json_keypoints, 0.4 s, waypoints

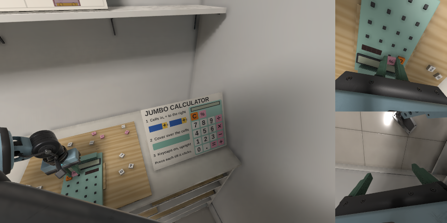R 40 -338 445, 1 0 -100, 62 79 0, 110. L 288 469 858, 0 -1 -100, -63 78 -1, 21. Base. Head 12 41. Camera 113 17 1438, 74 16 -66, 21 -98 0
{"right": {"points": [39.5, -337.8, 564.7, -0.1, -388.6, 444.4, 80.4, -286.6, 445.0]}, "left": {"points": [287.7, 469.7, 978.3, 275.3, 484.8, 858.1, 301.0, 452.7, 858.4]}, "base": [0.0, 0.0, 0.000], "head": [0.210, 0.715]}

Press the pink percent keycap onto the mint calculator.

{"right": {"points": [38.9, -338.3, 565.5, -0.7, -389.1, 445.2, 79.8, -287.1, 445.8]}, "left": {"points": [289.1, 463.9, 972.3, 284.0, 471.3, 852.2, 294.8, 454.4, 852.4]}, "base": [0.0, 0.1, 0.000]}
